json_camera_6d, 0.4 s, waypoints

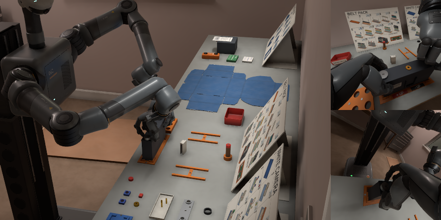R -64 104 1619, 3 88 48, -65 -35 68, 18, tips 17 23 107, 26 70 109, 6 44 75, -13 40 66. L -23 55 1750, -11 99 -2, -96 -10 26, 34, tips 16 -19 123, 26 -70 124, 6 -70 124, -14 -43 56. Base. Camera 1789, -3 -88 -47
{"right": {"position": [-0.064, 0.104, 1.619], "rotation": [-0.762, 0.326, -0.559, -0.647, -0.347, 0.679], "gripper": 0.018, "thumb": [0.017, 0.023, 0.107], "index": [0.026, 0.070, 0.109], "middle": [0.006, 0.044, 0.075], "ring": [-0.013, 0.040, 0.066]}, "left": {"position": [-0.023, 0.055, 1.750], "rotation": [-0.252, -0.050, -0.966, -0.961, -0.101, 0.256], "gripper": 0.034, "thumb": [0.016, -0.019, 0.123], "index": [0.026, -0.070, 0.124], "middle": [0.006, -0.070, 0.124], "ring": [-0.014, -0.043, 0.056]}, "base": [0.000, 0.000, 0.000]}

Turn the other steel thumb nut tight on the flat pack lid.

{"right": {"position": [-0.064, 0.105, 1.618], "rotation": [-0.764, 0.320, -0.560, -0.644, -0.342, 0.684], "gripper": 0.017, "thumb": [0.017, 0.025, 0.107], "index": [0.025, 0.068, 0.109], "middle": [0.006, 0.044, 0.074], "ring": [-0.013, 0.040, 0.066]}, "left": {"position": [-0.023, 0.057, 1.751], "rotation": [-0.253, -0.047, -0.966, -0.961, -0.101, 0.256], "gripper": 0.019, "thumb": [0.019, -0.052, 0.114], "index": [0.025, -0.055, 0.120], "middle": [0.006, -0.053, 0.117], "ring": [-0.013, -0.043, 0.057]}, "base": [0.000, 0.000, 0.000]}
